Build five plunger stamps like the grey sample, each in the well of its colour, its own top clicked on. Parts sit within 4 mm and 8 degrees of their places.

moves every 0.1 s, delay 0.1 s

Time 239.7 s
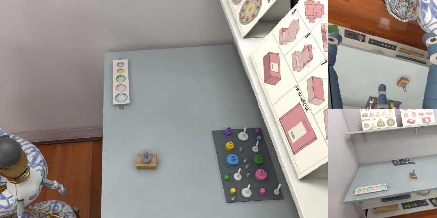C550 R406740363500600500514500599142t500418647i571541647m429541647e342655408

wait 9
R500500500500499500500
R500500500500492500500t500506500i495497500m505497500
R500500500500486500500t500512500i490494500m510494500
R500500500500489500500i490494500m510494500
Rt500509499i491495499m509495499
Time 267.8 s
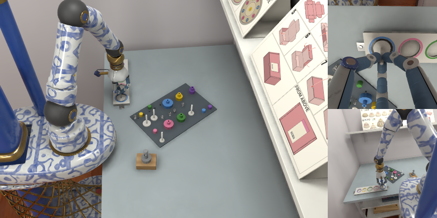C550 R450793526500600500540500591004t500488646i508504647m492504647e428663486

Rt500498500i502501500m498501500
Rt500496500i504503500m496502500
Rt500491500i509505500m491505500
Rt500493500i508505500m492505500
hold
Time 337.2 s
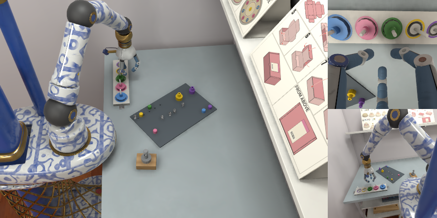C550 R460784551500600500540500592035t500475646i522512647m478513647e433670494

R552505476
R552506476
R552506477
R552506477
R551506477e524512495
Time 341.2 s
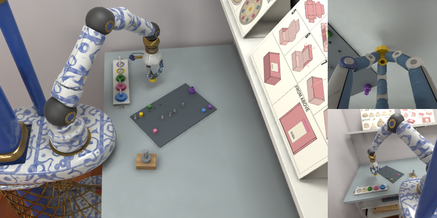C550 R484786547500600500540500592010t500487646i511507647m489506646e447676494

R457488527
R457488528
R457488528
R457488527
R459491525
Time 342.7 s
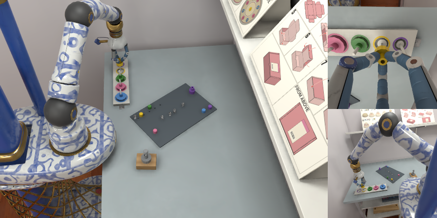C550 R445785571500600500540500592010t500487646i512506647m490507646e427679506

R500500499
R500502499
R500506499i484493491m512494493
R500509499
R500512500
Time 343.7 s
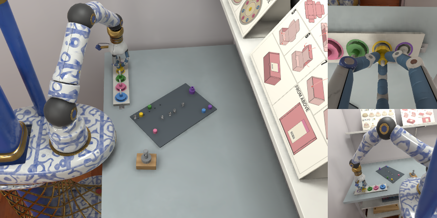C550 R445794571500600500540500592010t500487646i512507647m489507646e428682509

hold
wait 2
R500500500
R501501500
R501502500
R500503500
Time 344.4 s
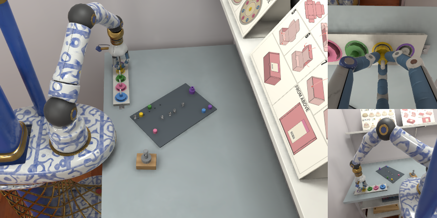C550 R445795571500600500540500592010t500487646i512507647m489507646e428683509

R499502500
R497501500
R497501499
R500503499
R502504500
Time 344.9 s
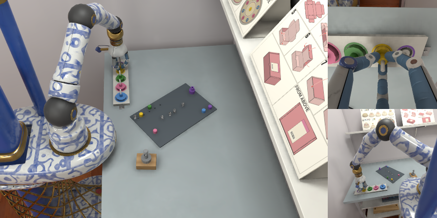C550 R444796571500600500540500592010t500487646i512507647m489507646e428684510

hold
hold
Rt501508496i485494491m511494494
R500499500t500504499i493497497m505497498
Rt500499500i501500500m500501500
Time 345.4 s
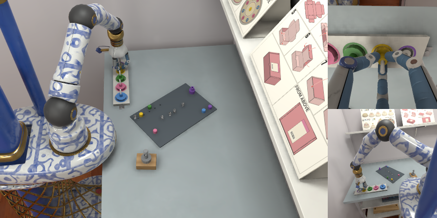C550 R445798571500600500540500592010t500487646i512507646m489507646e428684510

Rt500499500i501500500m500501500
Rt500498500i502500500m499501500
Rt500498499i502501499m498501499
Rt500496499i503502499m497502499
Rt500491500i508505500m491505500
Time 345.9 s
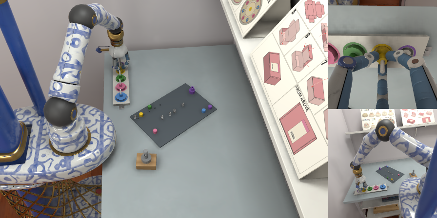C550 R445797571500600500540500592015t500484647i514508647m487508647e428684510

hold
Rt500494501
Rt500497500
R500497499
R500492499
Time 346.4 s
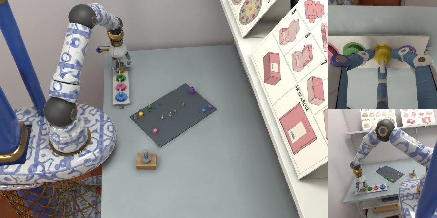C550 R445797571500600500540500592033t500475647i522512647m479512647e428684510

R500484500
R501477500
R506475498
R516478494
R528484489
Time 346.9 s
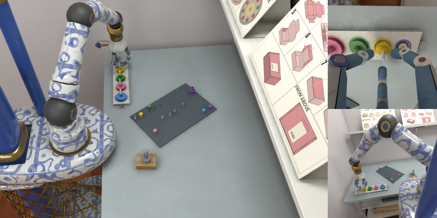C550 R446789571500600500540500592034t500475646i522513647m478513647e428680507

R540491484
R548497480
R551501479
R550503479
R550504480
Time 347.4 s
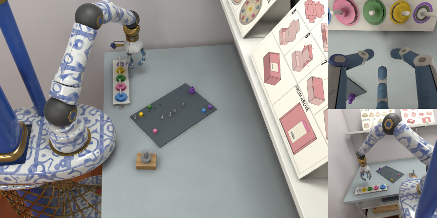C550 R467784562500600500540500592034t500475646i522513647m478513647e437678501

R550504480
R551504479
R551504480
R550505480
R550505480
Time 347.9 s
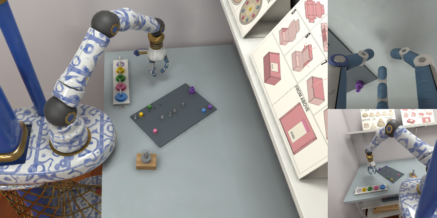C550 R494786552499600500540501592034t500475646i522513647m478513647e451683497

R550504479
R550504479
R548505480
R544506482
R536505485
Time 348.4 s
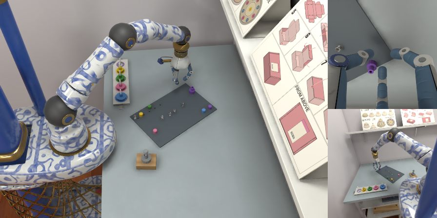C550 R521789541499600500540501592034t500475646i522513647m478513647e465693493

R527505489
R517504493
R509503496
R503501499
hold
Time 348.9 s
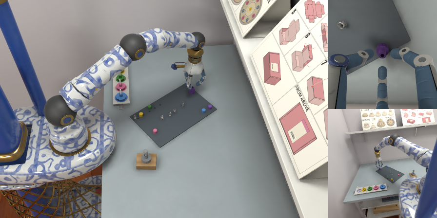C550 R533791536499600500540500592034t500475646i522513647m478513647e473701491

R500500500
hold
R500503500t500504500i495497500m504497500
R499511501
R499515501t500504500i495497500m504497500
R500513500t500504500i495497500m505498500
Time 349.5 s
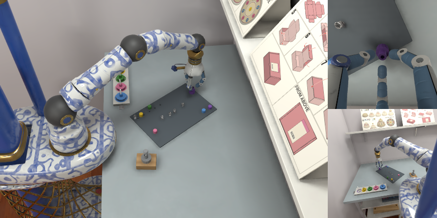C550 R534795536500600500540500592027t500478646i518510647m481510647e473702491

R500508500t500504500i495497500m505498500
Rt500504500i495497500m505498500
Rt500504501i495497500m505497500
Rt500504501i495497500m505497500
Rt500505500m505497500
